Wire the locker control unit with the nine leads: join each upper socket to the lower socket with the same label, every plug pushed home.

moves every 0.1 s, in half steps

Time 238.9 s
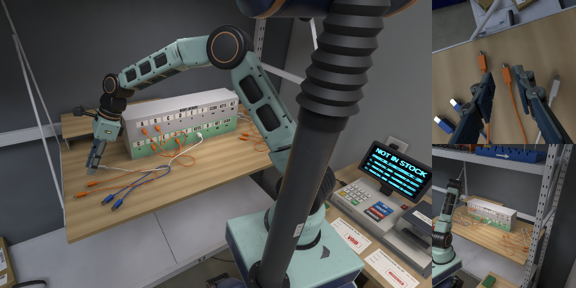C532 R404621404459588477452500588030e510525396

hold
hold
hold
R500504500498500506500
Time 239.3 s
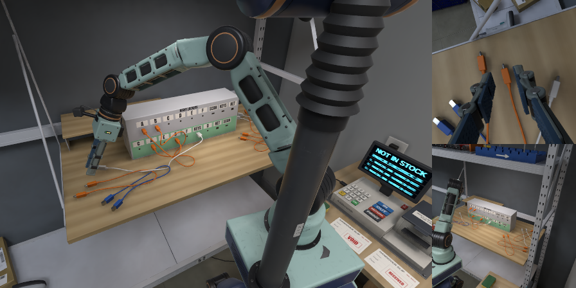C532 R404621404459588477453501588030e510525396

R501508498493498512500
R501516498488498519500
R498520499486498524500
R499530497485498526500e530526564
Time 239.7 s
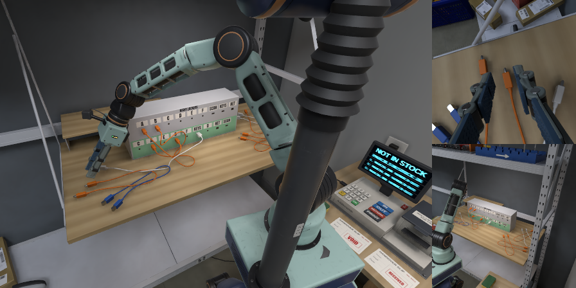C532 R404623404450582472452501588030e515527404

R501534498485498526500e530538570
R500538500489498517500
R500536500
R499530497499500502500
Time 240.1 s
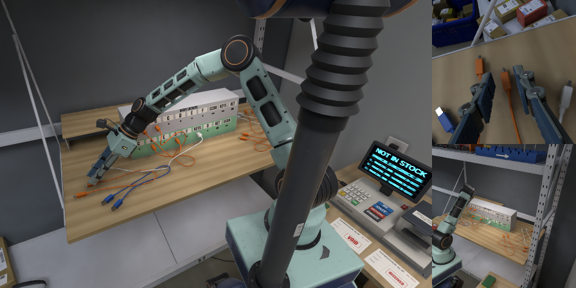C532 R404632404439571465450501587030e519534415

R500522500
R501514503
R500510500
hold
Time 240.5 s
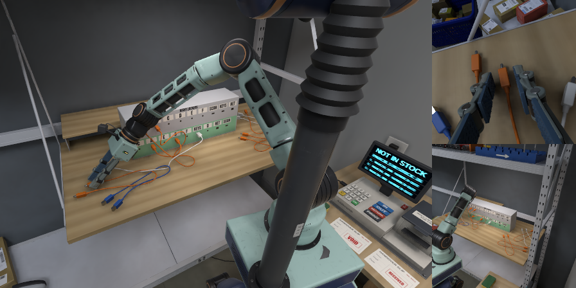C532 R404635404438570465451500587030e518536417

hold
R501502498500500500470
hold
hold
